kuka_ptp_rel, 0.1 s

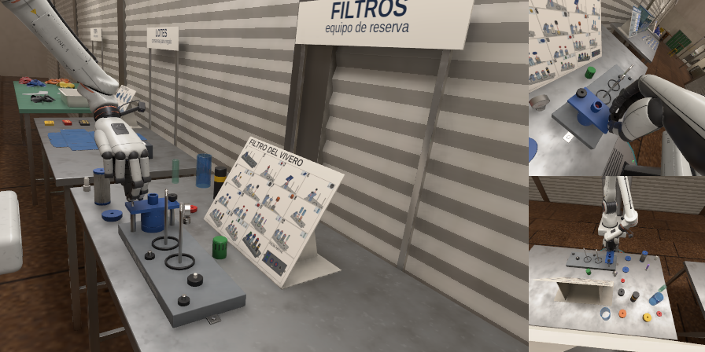R joints -30 4 132 -62 76 113, 439 59 142, 1 -2 -100, 18 -98 2, 16, tips 22 48 176, 34 87 178, 9 84 178, -14 60 79, -31 60 73. Torso joints 587. Base. Camera 196 -915 507, 53 79 -29, 84 -53 9

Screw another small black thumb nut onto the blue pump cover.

PTP_REL {A1 0.05, A2 0.12, A3 0.23, A4 -0.01, A5 -0.35, A6 0.34}
GRIP(1.3)
